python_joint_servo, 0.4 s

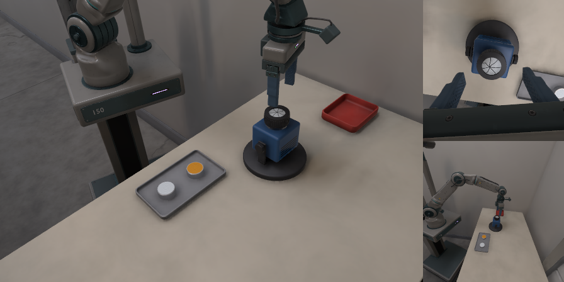R joints -33 38 -8 70 5 71 172, 593 294 214, 0 0 -100, 55 -84 0, 82. Torso joints 536. Camera 1117 -96 637, -70 29 -66, 44 90 -7
arm.servo_j([-0.584, 0.667, -0.137, 1.230, 0.090, 1.246, 3.009])
arm.gripper.move(0.082)
torso.move(0.536)

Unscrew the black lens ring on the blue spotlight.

arm.servo_j([-0.772, 0.721, -0.430, 1.359, 0.311, 1.125, 3.004])
arm.gripper.move(0.069)
